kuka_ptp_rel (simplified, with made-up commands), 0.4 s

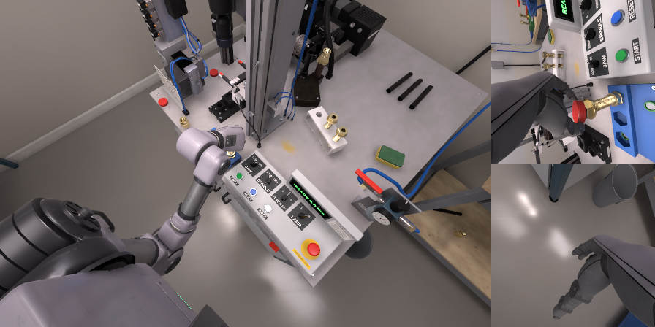R joints -29 11 63 0 -40 0, 8 -414 589, -67 -19 -72, 73 -5 -68, 96, tips 15 -12 123, 26 106 124, 5 106 125, -16 106 122, -40 102 103. L joints -5 -4 134 -2 -83 -71, 434 297 1015, 41 55 -73, -63 75 20, 24, tips 14 -19 124, 23 -72 126, 5 -43 68, -12 -41 60, -27 -39 54. Torso joints 547. Base. Head 40 68. Camera 204 36 1635, 29 24 -93, 64 -77 0

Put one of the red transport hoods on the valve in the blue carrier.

L: PTP_REL {A1 -6.18, A2 8.02, A3 1.92, A4 8.37, A5 10.13, A6 8.76}
L: GRIP(9.1)
